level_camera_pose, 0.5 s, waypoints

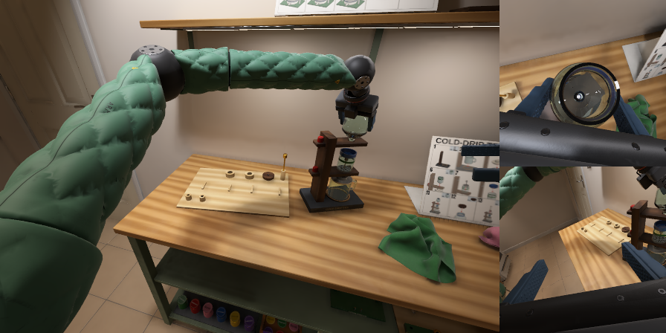R 404 197 339, -80 28 52, 56 7 82, 110. L 361 263 712, 38 83 42, 73 1 -68, 82. Camera 596, 0 52 86, 100 1 0
R601549335420528552556507582110 L590566428538583542573501432082

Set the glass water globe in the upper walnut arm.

R601549334420528552556507582110 L590567428538583542573501432072
